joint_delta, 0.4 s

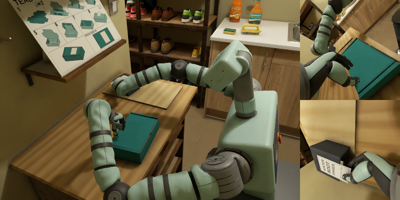R joints 115 29 -112 49 94 -87 -56, 769 -230 86, 69 -73 0, 0 0 -100, 16, tips 12 25 104, 18 53 105, 3 54 105. L joints 78 50 -28 94 132 -110 9, 541 121 116, 0 0 -100, -11 99 0, 34, tips 13 -16 104, 18 -63 105, 3 -63 105. Torso joints 145. Base. Camera 82 711 767, 39 -73 -56, -90 -44 -4

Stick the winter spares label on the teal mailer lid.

R502503500507500498503499t500502500i500498500m500498500 L500500500500500500500501t500500500i500500500m500500500 B500500500
